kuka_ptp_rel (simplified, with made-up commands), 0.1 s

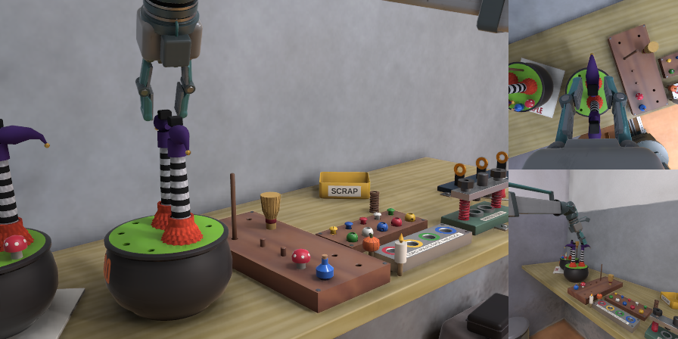R joints -19 101 227 222 -17 -76 -144, 1004 251 1048, 47 -15 -87, -30 -95 0, 33. Torso joints 586. Camera 315 629 1152, 77 -59 -24, -61 -79 -3

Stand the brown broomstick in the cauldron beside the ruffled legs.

PTP_REL {A1 0.29, A2 0.11, A3 1.5, A4 1.5, A5 0.06, A6 0.36, A7 -0.48}
